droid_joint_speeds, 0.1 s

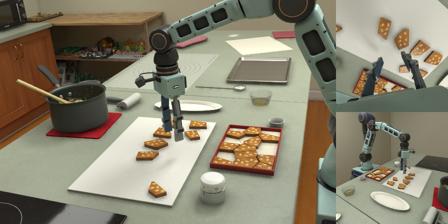R joints -8 20 -11 92 4 69 130, 519 -5 74, -1 -1 -100, 72 -69 0, 64. Torso joints 262. Base. Camera 130 945 574, 36 -85 -39, -93 -36 -8

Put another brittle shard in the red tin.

[0.02, 0.46, -0.07, -0.63, 0.13, 0.16, 0.36, 0.54, 0.000, 0.000, 0.000, 0.00]
